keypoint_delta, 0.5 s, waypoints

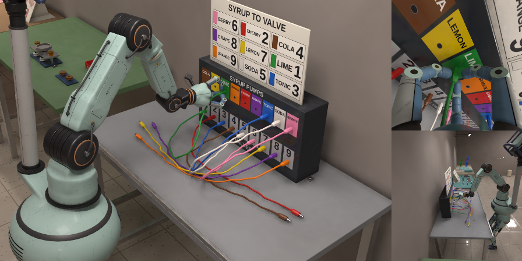R 98 893 1736, 78 20 60, 61 -49 -63, 19, tips 0 -19 132, 15 9 131, -14 8 131. Base. Camera 1101, 0 52 85, 100 0 0

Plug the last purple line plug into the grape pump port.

R468454476485508513502497503t500496501i504503501m493504501 B500500500
